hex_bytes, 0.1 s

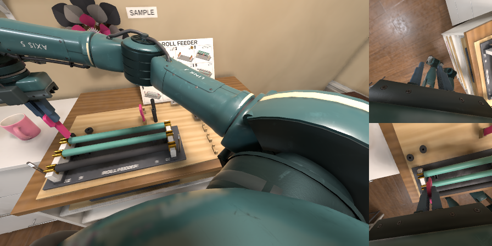R -380 257 278, 0 100 0, 97 0 24, 7. L -447 245 -102, 0 100 0, 42 0 91, 32. Base. Head -45 45. Camera 1296, 0 71 71, 100 0 0

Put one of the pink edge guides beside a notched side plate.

7E77E88B5800800800FF3800800800800800800B4D800800800800800
